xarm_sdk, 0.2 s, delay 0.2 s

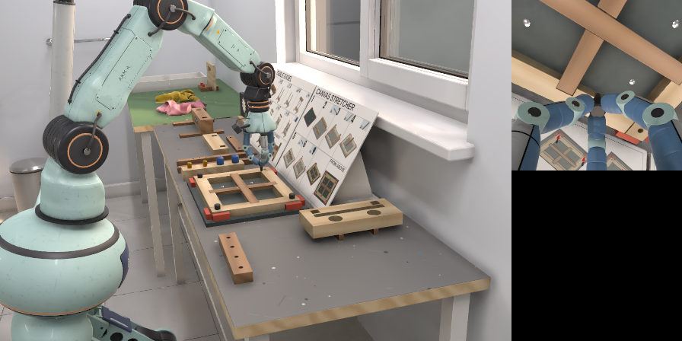R 450 198 95, 0 0 -100, -1 100 0, 9, tips 0 -12 146, 11 7 146, -11 6 146. Base. Camera 74 -1296 585, 22 92 -32, 97 -25 -5
arm.set_servo_cartesian([449.8, 197.9, 94.9, -179.8, -0.1, -179.5])
arm.set_gripper_position(52)
arm.move_thumb(0.0, -11.6, 145.8)
arm.move_index(11.2, 6.8, 146.0)
arm.move_middle(-10.8, 6.2, 145.9)
base.move(0.0, 0.0, 0.0)

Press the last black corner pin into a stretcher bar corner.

arm.set_servo_cartesian([482.2, 285.5, 90.6, -180.2, 0.1, -179.4])
arm.set_gripper_position(144)
arm.move_thumb(0.0, 13.5, 129.5)
arm.move_index(-18.8, -14.2, 120.0)
arm.move_middle(20.2, -9.8, 120.9)
base.move(0.1, 0.1, 0.0)
